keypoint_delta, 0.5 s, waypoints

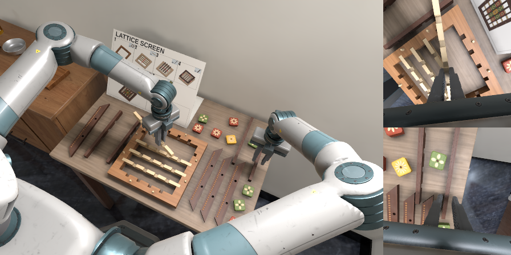R 312 882 428, 0 100 0, 91 0 -42, 25. L -75 857 487, -7 100 -6, 75 9 65, 11. Base. Camera 940, 5 84 54, 100 -5 0

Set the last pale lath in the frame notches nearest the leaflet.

R500500500 L572532503492498487521499492
